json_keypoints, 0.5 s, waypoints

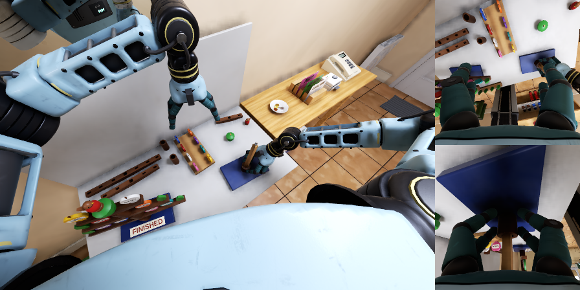R 319 -217 48, 1 48 -88, -100 2 0, 31, tips 19 -24 131, 19 24 131, -19 24 131, -19 -25 131. L 411 -19 333, 0 0 -100, 0 -100 0, 112, tips 19 66 131, 19 -66 131, -19 -66 131, -19 66 131. Base. Head -14 60. Camera 118 -18 662, 48 -12 -87, -24 -97 0
{"right": {"points": [317.8, -274.4, 153.9, 345.1, -217.9, 48.5, 293.6, -216.9, 48.2], "thumb": [18.6, -23.8, 130.6], "index": [18.6, 23.9, 131.2], "middle": [-18.6, 24.3, 131.0], "ring": [-18.6, -24.6, 131.1]}, "left": {"points": [411.0, -18.8, 453.0, 410.9, -84.4, 332.9, 411.0, 47.3, 333.2], "thumb": [18.6, 66.1, 131.0], "index": [18.6, -66.1, 131.0], "middle": [-18.6, -66.1, 131.0], "ring": [-18.6, 66.1, 131.0]}, "base": [0.0, 0.0, 0.000], "head": [-0.243, 1.049]}

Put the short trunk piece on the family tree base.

{"right": {"points": [318.6, -275.1, 153.4, 352.9, -218.9, 47.9, 287.6, -217.6, 47.6], "thumb": [18.6, -31.8, 131.1], "index": [18.6, 31.9, 131.2], "middle": [-18.6, 21.3, 129.5], "ring": [-18.6, -21.4, 129.5]}, "left": {"points": [410.1, -13.4, 448.8, 414.1, -74.1, 328.7, 406.7, 47.8, 329.0], "thumb": [18.6, 57.1, 131.0], "index": [18.6, -57.1, 131.0], "middle": [-18.6, -57.1, 131.0], "ring": [-18.6, 57.1, 131.0]}, "base": [0.1, 0.0, 0.000]}
